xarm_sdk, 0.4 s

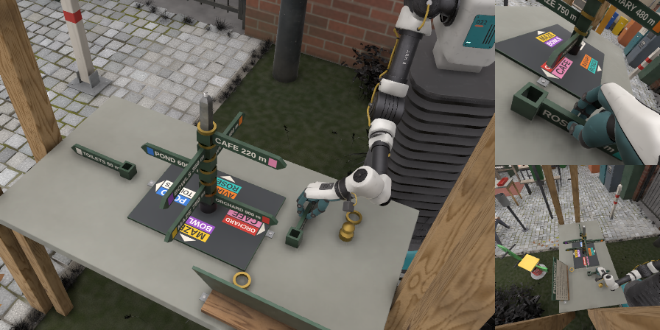R 489 -450 28, 12 -20 -97, -32 -94 15, 6, tips 18 43 123, 22 64 125, 4 62 128, -10 40 66, -21 39 59. Base. Camera 1387 -584 1187, -68 -4 -73, -11 99 4
arm.set_servo_cartesian([488.9, -450.0, 28.0, 171.2, -9.9, -17.1])
arm.set_gripper_position(50)
arm.move_thumb(18.5, 42.5, 122.6)
arm.move_index(22.2, 63.8, 124.7)
arm.move_middle(3.6, 62.5, 127.9)
arm.move_ring(-9.9, 40.2, 66.3)
arm.move_little(-20.9, 39.3, 59.3)
base.move(0.0, 0.0, 0.0)

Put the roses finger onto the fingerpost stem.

arm.set_servo_cartesian([488.6, -443.0, 85.6, 171.1, -9.3, -15.7])
arm.set_gripper_position(0)
arm.move_thumb(20.7, 68.6, 109.1)
arm.move_index(20.9, 48.7, 119.1)
arm.move_middle(4.5, 51.9, 124.3)
arm.move_ring(-10.0, 40.3, 66.5)
arm.move_little(-21.4, 39.3, 58.9)
base.move(0.0, -0.1, 0.0)
